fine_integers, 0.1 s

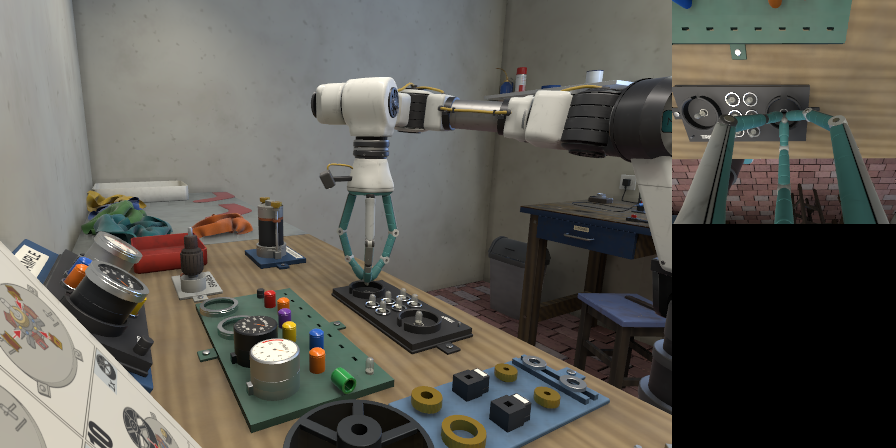R 488 -244 898, 0 0 -100, -34 -94 0, 5, tips 0 -8 199, 8 5 199, -7 4 200. Camera 746 386 1126, -30 -93 -20, -95 30 1
48776,-24447,89763,30903,-5435,82,488,0,-837,19895,836,498,19906,-715,441,19960

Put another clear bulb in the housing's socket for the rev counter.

48757,-24461,89567,30913,-5432,47,0,0,231,19498,-533,-231,19335,687,-402,19346
